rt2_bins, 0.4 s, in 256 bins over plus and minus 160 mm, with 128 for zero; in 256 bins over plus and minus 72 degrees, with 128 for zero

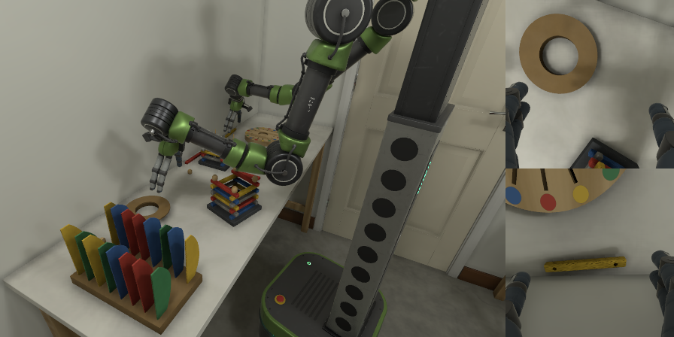R 715 -174 838, 14 4 -99, -30 96 0, 126, tips 0 -75 145, 12 74 147, -12 74 146. L 464 420 903, 17 6 -98, 40 -91 1, 126, tips 0 75 145, 12 -74 146, -12 -74 147. Base. Camera -204 877 1381, 52 -70 -50, -78 -62 5

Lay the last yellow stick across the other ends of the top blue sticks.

0 129 127 126 129 128 128 0 128 128 128 128 128 128 128 128 128 128 128 128 128 128 128 0 128 128 128 128 128 128 128 128 128 128 128 128
